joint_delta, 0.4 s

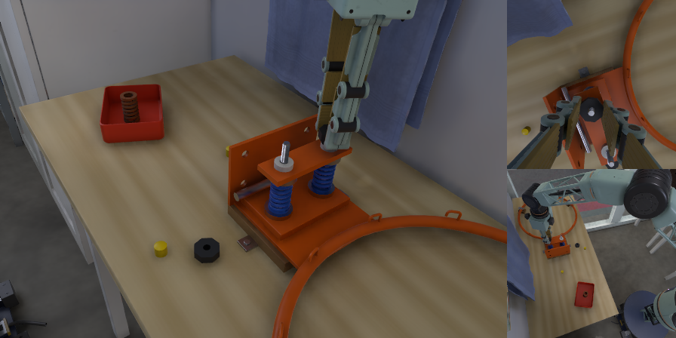R joints -49 58 62 0 60 168, 690 757 162, 0 0 -100, 88 -48 0, 34. Torso joints 160. Camera 1007 358 465, -61 50 -62, 60 80 5

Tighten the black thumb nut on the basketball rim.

R500500500500500505513
